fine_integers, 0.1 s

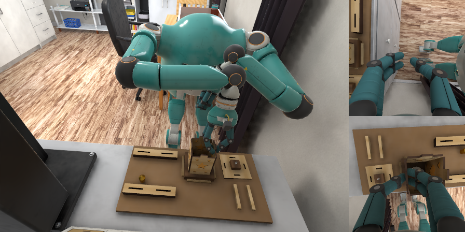R 530 35 132, 34 -7 -94, -4 -100 6, 0, tips 0 -9 145, 12 7 146, -12 7 146. L 296 4 130, 3 -37 -93, -100 0 -3, 12, tips 0 15 146, 12 -14 147, -12 -14 147. Camera 895 -103 600, -74 0 -68, -4 100 4
52994,3543,13153,30232,-412,5391,0,0,-865,14460,1152,651,14625,-1151,670,14583,29582,370,12983,20226,-20262,4288,1247,0,1521,14556,1151,-1435,14690,-1152,-1436,14671

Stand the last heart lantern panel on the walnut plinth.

52984,3546,13102,30239,-412,5385,0,0,-1021,14463,1152,656,14629,-1152,677,14586,29563,353,13011,20227,-20264,4290,1253,0,1530,14554,1151,-1494,14692,-1152,-1360,14669
